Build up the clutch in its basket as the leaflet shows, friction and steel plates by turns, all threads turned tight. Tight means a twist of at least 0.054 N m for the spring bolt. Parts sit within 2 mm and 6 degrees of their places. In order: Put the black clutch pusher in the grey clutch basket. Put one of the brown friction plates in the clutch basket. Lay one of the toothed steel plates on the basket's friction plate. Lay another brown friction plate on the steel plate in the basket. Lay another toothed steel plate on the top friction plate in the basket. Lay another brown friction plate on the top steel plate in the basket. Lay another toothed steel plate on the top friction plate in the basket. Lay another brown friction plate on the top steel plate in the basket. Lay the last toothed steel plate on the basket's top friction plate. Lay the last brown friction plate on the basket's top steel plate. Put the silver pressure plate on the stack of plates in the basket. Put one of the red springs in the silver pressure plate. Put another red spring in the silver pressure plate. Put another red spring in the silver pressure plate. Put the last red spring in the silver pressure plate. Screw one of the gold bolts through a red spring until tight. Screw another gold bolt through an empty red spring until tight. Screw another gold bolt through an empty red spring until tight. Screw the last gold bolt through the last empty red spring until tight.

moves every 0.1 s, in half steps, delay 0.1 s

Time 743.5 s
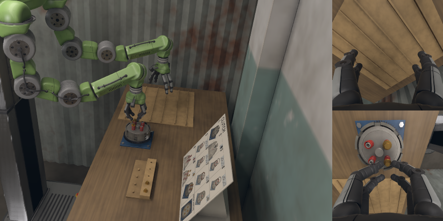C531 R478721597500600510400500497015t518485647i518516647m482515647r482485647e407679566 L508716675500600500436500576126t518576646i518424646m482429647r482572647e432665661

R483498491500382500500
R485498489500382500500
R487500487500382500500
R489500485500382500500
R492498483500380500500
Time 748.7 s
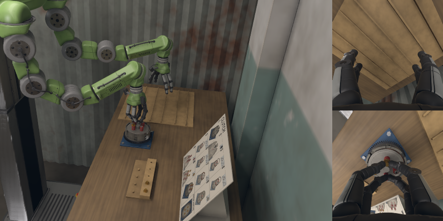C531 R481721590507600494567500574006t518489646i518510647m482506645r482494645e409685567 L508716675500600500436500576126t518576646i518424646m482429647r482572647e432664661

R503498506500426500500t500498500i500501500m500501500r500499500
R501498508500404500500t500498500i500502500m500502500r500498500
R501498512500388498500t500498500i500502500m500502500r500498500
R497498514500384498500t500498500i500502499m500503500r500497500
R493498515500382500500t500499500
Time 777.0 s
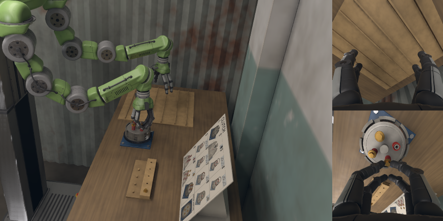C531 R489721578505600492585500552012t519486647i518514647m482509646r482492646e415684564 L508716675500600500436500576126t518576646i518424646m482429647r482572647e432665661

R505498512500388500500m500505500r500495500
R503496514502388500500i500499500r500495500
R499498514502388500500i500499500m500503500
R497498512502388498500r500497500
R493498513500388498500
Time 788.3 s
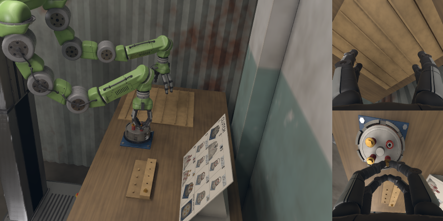C531 R487721577500600490600500499005t518489647i518510647m482506645r482494645e416685565 L508716675500600500436500576126t518576646i518424646m482429647r482572647e432665661

hold
hold
R498500496500490500500
R500500496500478500500t500506497i500490496m500494497r500506497
R504500498500454502500t500500499i500498499m500503500r500497500
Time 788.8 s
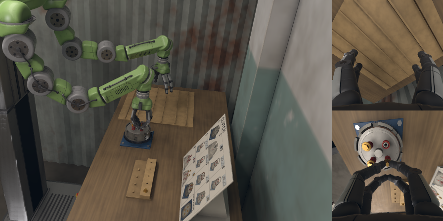C531 R486721577499600490599499487005t518489647i518510647m482506645r482494645e416685565 L508716675500600500436500576126t518576646i518424646m482429647r482572647e432665661

R508498497500428502500t500496500i500504500m500509501r500491501
R510498501500406500500t500495500i500506500m500509501r500491501
R510498503500394500500i500506500
R509498507500388500500
R507496509500386500500i500501500
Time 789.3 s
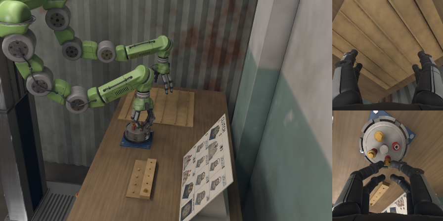C531 R489721578505600492585500552015t518485647i518515647m482514646r482486646e415685564 L508716675500600500436500576126t518576646i518424646m482429647r482572647e432665661

R505498512500388498500
R503498514502388498500i500499500
R501498514502388500500
R497498512500388500500
R493498513500388500500
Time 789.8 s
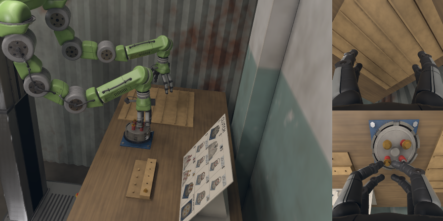C531 R491721582510600501497500600016t518484646i518516647m482515646r482484647e414684563 L508716675500600500436500576126t518576646i518424646m482429647r482572647e432665661

R491498513500388500500
R487500509500388500500
R485498507500386500500
R484498505502388500500
R482498502502388500500
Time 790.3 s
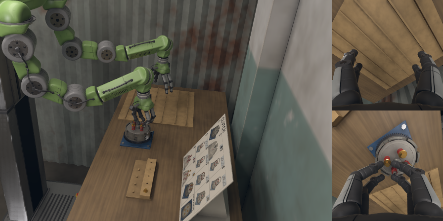C531 R489721585504600508412500548016t518484646i518516647m482515646r482484647e414681563 L508716675500600500436500576126t518576646i518424646m482429647r482572647e432665661

R482500498500386498500
R482502496500390498500
R486500495500410500500
R490498495500434500500
R494498497500464500500
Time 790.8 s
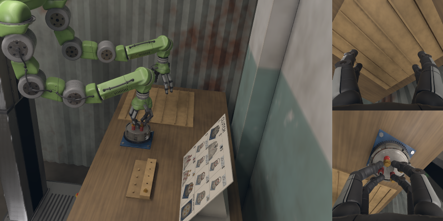C531 R485721585496600508411500454016t518484646i518515647m482515646r482484647e414676563 L508716675500600500436500576126t518576646i518424646m482429647r482572647e432665661

hold
hold
Rt500503500i500497500m500498500r500503500
Rt500505500i500495500m500495500r500505500
hold
Rt500499500i500495500m500495500r500505500
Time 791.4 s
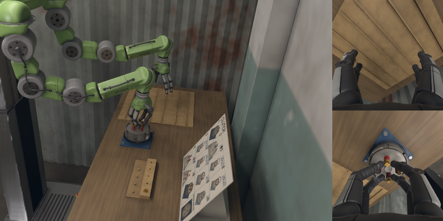C531 R484721585494600508420500441011t518486647i518513647m482514647r482487647e414675563 L508716675500600500436500576126t518576646i518424646m482429647r482572647e432665661

Rt500499500i500500499m500495500r500505500
Rm500495500r500505500
Rm500495500r500505500
Rt500503499i500496499m500497499r500503499
Rt500507497i500490497m500493496r500507496
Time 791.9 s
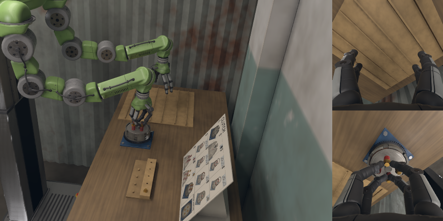C531 R484721585494600508419500441010t518486647i518512646m482507647r482493647e414675563 L508716675500600500436500576126t518576646i518424646m482429647r482572647e432665661

Rr500507496
R498500498500502500500t500507498i500489497m500492496r500509496
R500500500500518500500t500508498i500488496m500491496r500509496
R502500502500538500500t500508497i500487495m500489495r500511495
R506500503500568500500t500510496i500486494m500488494r500512494
R510500503500592500500
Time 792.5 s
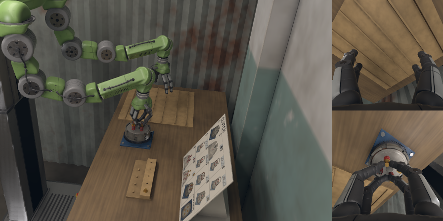C531 R485721585496600508409500458007t518488647i518510646m482506646r482494646e414676563 L508716675500600500436500576126t518576646i518424646m482429647r482572647e432665661

R512500501502604500500
R512500497502606498500
R512500495500608500500
R511500493500608500500
R511500489500606500500
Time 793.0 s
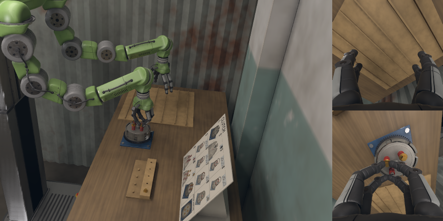C531 R489721585504600508414500551006t518489646i518510646m482506646r482494646e414681563 L507716675500600500436500576126t518576646i518424646m482429647r482572647e432665661

R509500487500606500500
R507500485500608498500
R505500484500608498500
R500500482500608500500
R498500482500606500500
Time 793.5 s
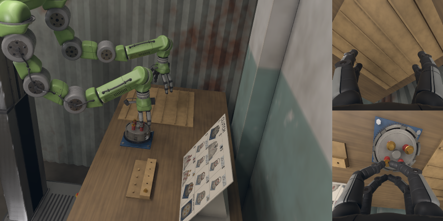C531 R491721582510600501495500600006t518489646i518510646m482506646r482494646e414684563 L507716675500600500436500576126t518576646i518424646m482429647r482572647e432664661

R494500482498606500500
R492500483498608500500
R489500485500608500500
R487500485500606500500
R485500487498606500500
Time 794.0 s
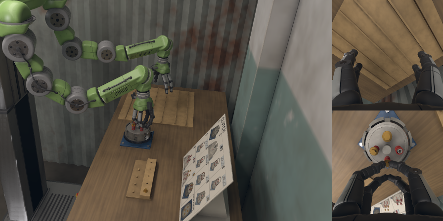C531 R489721578506600493581500558006t518489646i518511646m482506646r482494646e415685564 L508716675500600500436500576126t518576646i518424646m482429647r482572647e432665661

R483500491498604500500
R485500493500586500500
R488500495500562500500
R492500495500532500500
hold
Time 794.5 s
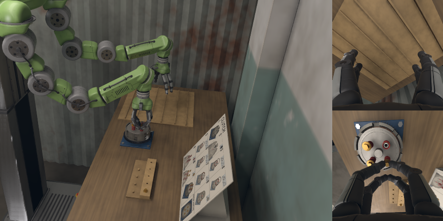C531 R486721577499600491599499486006t518489646i518510646m482506646r482494646e416685565 L508716675500600500436500576126t518576646i518424646m482429647r482572647e432665661

hold
R496500496498490502500t500506497i500489495m500491496r500509496
R498500496498478502500t500502499i500496499m500497499r500503499
R502500496500454500500t500499500i500501500m500501500r500499500
R506498497500428500500t500499500m500501500r500499500
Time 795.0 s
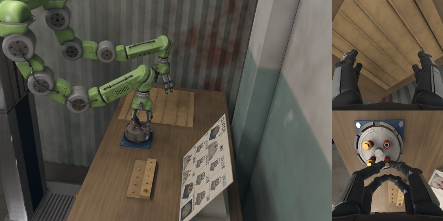C531 R487721577500600490600500495007t519488646i518511646m482506646r482494646e416684565 L508716675500600500436500576126t518576646i518424646m482429647r482572647e432665661

R508498499500406500500t500498500i500502500m500502500r500498500
R510498503500394500500t500498500i500502500m500502500r500498500
R511498507500388500500t500497500i500503500m500503500r500497500
R507498509500386500500t500499500
R505498512500386500500i500501500m500505500r500494500
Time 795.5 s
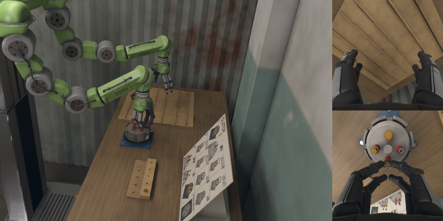C531 R490721579507600494564500576014t519485647i518515647m482509646r482491646e415685564 L508716675500600500436500576126t518576646i518424646m482429647r482572647e432665661

R503498514500388500500m500505500
R499498514500388500500
R497498512502388500500
R493498513502388500500
R491498511500388500500
